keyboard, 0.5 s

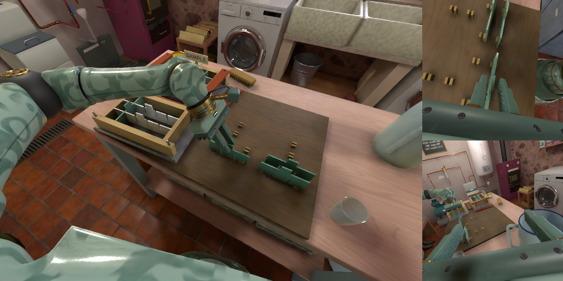R 548 186 149, -65 13 75, 75 0 66, 110. L 47 390 271, 51 82 -27, -46 0 -89, 20. Base. Camera 461, 0 81 59, 100 0 0

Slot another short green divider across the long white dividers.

L> r7 k1 x20
